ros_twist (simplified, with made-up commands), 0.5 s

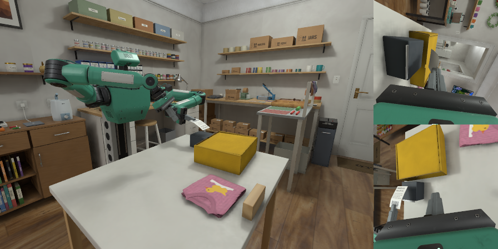R 684 -128 217, 37 39 -84, 18 -92 -35, 0. L 612 113 156, 98 1 -17, 17 -1 98, 0. Base. Camera 1264 -746 401, -61 75 -25, 77 63 0

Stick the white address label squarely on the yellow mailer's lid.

right_twist: {linear: {x: 0.000, y: 0.000, z: 0.000}, angular: {x: 0.00, y: 0.00, z: 0.00}}
right_gripper: {position: 0.000}
left_twist: {linear: {x: 0.022, y: -0.022, z: 0.054}, angular: {x: 0.00, y: 0.04, z: 0.03}}
left_gripper: {position: 0.000}
cmd_vel: {linear: {x: 0.000, y: 0.000}, angular: {z: 0.000}}
